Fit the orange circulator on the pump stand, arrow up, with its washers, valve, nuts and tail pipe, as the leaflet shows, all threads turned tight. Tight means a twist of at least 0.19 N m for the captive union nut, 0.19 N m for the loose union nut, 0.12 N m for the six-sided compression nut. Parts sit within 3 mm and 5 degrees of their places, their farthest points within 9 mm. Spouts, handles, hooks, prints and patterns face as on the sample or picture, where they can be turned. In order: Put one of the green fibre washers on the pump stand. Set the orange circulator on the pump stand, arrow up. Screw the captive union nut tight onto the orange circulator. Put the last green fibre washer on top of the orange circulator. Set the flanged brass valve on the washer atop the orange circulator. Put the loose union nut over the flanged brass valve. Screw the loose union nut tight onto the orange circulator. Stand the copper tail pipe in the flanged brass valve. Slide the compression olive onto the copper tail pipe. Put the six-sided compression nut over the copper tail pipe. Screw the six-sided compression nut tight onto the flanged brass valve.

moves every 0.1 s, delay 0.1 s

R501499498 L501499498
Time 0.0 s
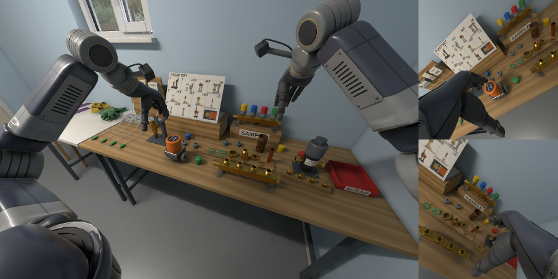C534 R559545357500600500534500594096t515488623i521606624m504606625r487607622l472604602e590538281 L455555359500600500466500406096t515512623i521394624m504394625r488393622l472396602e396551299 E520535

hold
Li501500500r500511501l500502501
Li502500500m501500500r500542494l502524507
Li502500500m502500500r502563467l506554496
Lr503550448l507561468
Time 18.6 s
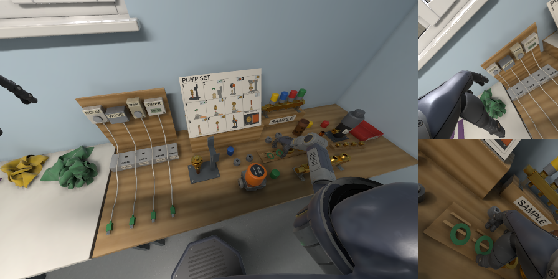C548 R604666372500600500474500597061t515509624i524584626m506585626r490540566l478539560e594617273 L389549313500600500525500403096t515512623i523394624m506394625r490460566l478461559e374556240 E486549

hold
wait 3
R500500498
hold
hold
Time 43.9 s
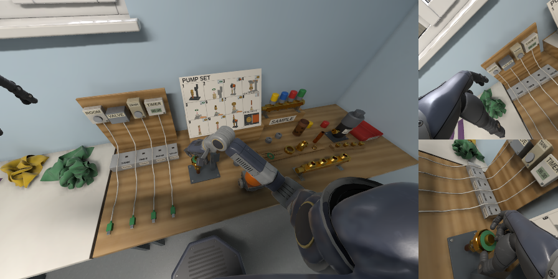C548 R487640340500600500415500552034t515513609i516580611m506544571r490541562l478540556e572620292 L389550313500600500525500403096t515512623i523394624m506394625r490460566l478461559e374556240 E486549

Rm500500502r500500502l500500502
R501496499r500500502
R501491499
R501483500l501500501
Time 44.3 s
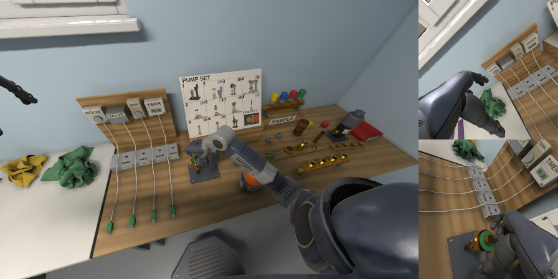C548 R487639340500600500414500552034t516513610i515580611m506544574r490541564l478540558e572620292 L389550313500600500525500403096t515512623i523394624m506394625r490460566l478461559e374556240 E486549

R501473500r500499501
R502465500
R503460502r500499501l500499501e500478527
R504457505
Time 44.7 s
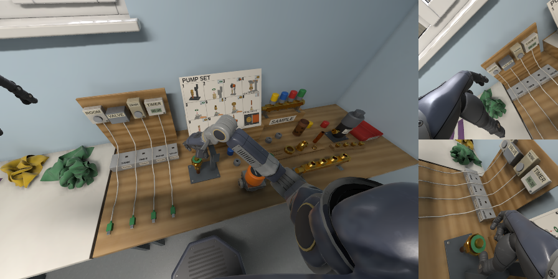C548 R487626340500600500415499552034t516513610i515580611m506544574r490541566l479540559e571616299 L389550313500600500525500403096t515512623i523394624m506394625r490460566l478461559e374556240 E486549

R506458507
R506464507
R505472505
R503482503
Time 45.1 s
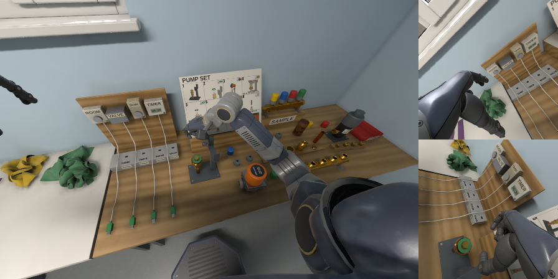C548 R489609344500600500415499552034t516513610i515580611m506544574r490540566l478539559e571605309 L389550313500600500525500403096t515512623i523394624m506394625r490460566l478461559e374556240 E486549

R502492501
hold
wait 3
R501500499
R501501499
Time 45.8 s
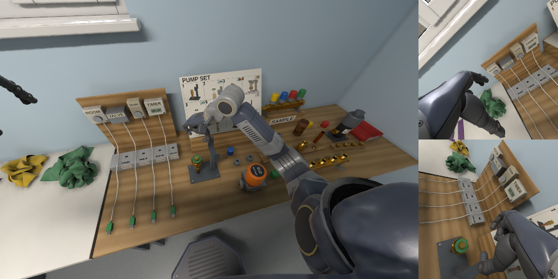C548 R489606344500600500415500552034t516513610i515580611m506544574r490540566l478539559e570602312 L389550313500600500525500403096t515512623i523394624m506394625r490460566l478461559e374556240 E486549

hold
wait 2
Ri500501502m500500501
Rt501496507i501507509m499501512
Rt501488512i502516513m499514534
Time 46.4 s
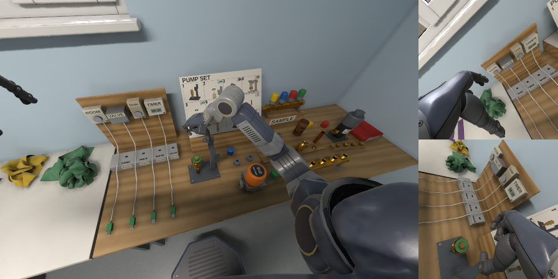C548 R489606344500600500415500552035t516513610i515581612m506543575r490540566l478539559e570603312 L389550313500600500525500403096t515512623i523394624m506394625r490460566l478461559e374556240 E486549

Rt501480512i506521510m499537546
Rt498480506i506513505m501557536
Rt501487501i505507500m501548516
Rt499495500i503503500m501527502
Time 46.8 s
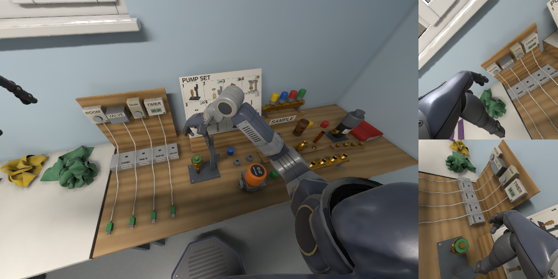C548 R489606344500600500415500552090t516491624i521603625m505589625r490540566l478539559e570603312 L389550313500600500525500403096t515512623i523394624m506394625r490460566l478461559e374556240 E486549

Rt499498500m501510500
Ri501501500m500504500
hold
B500496498
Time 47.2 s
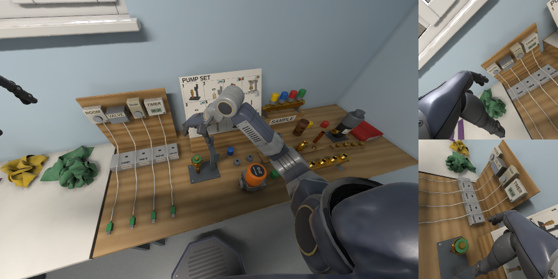C548 R489606344500600500415500552096t515488623i523606624m506606626r490540566l478539559e570603312 L389550313500600500525500403096t515512623i523394624m506394625r490460566l478461559e374556240 E486549

B501485491
B502469481
B502456473
B503448468
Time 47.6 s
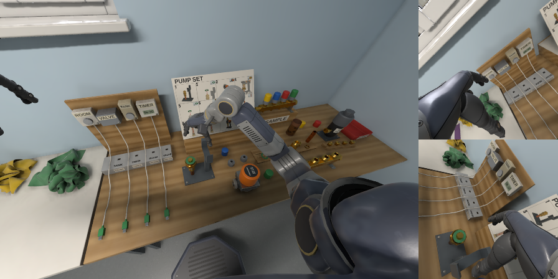C548 R491606345501600501414500552096t515488623i523606624m506607626r490540566l478539559e571603313 L390550314501600500525500403096t515512623i523394624m506394625r490460566l478461559e375556240 E486549

B503446467
B502450469
B502461475
B501475484
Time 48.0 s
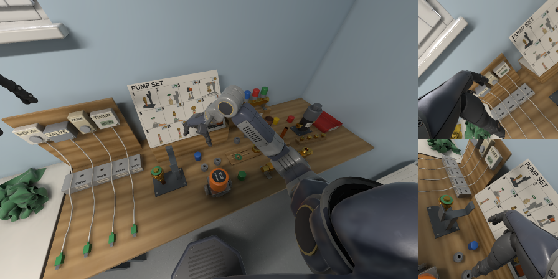C549 R489606344499600500415499552096t515488623i523606624m506607626r490540566l478539559e565603310 L389549313499600500525500403096t515512623i523394624m506394625r490460566l478461559e369555237 E486549

B500490494
hold
R496499499500500499500
hold
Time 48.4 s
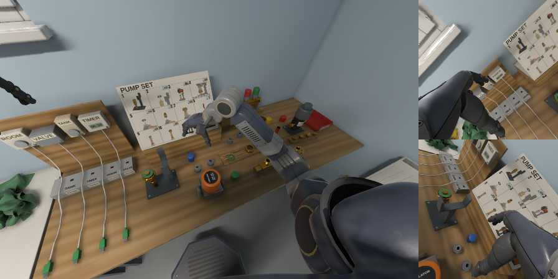C548 R489606344500600500414500552096t515488623i523606624m506607626r490540566l478539559e570602312 L389550313500600500525500403096t515512623i523394624m506394625r490460566l478461559e374556240 E486549

hold
R506500500
hold
hold
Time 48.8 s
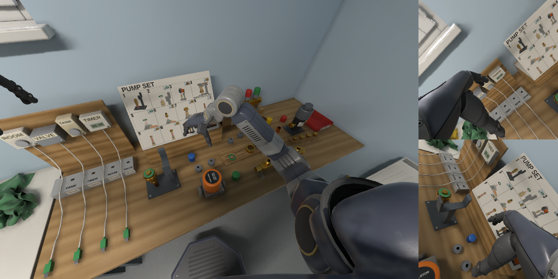C548 R490606344500600500415500552096t515488623i523606624m506607626r490540566l478539559e570602312 L389549313500600500525500403096t515512623i523394624m506394625r490460566l478461559e374556240 E486549

hold
hold
hold
hold
